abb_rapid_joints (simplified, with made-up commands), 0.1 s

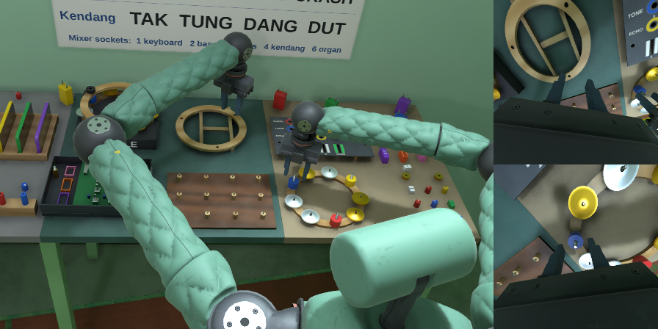R joints 98 15 -96 95 -83 85 -89, 736 141 51, 0 0 -100, -20 -98 0, 44. L joints 104 48 -97 84 99 -93 12, 886 357 143, 0 -1 -100, -41 -91 0, 38. Torso joints 512. Base. Camera -487 271 1166, 74 1 -67, 10 -99 10
T_ROB_R: MoveAbsJ [97.9,14.7,-96.1,94.8,-83.4,85.2,-88.9], v10, fine, tool0;
T_ROB_R: g_MoveTo 44.1;
T_ROB_L: MoveAbsJ [103.7,47.7,-97.3,84.0,98.6,-93.3,11.6], v10, fine, tool0;
T_ROB_L: g_MoveTo 38.1;
Set_torso [512.0];
Set_base [0.0,0.0,0.0];

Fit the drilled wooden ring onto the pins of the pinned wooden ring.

T_ROB_R: MoveAbsJ [100.2,15.1,-93.9,94.2,-80.7,87.6,-89.2], v300, fine, tool0;
T_ROB_L: MoveAbsJ [102.1,45.5,-98.6,83.3,98.1,-90.5,12.9], v300, fine, tool0;
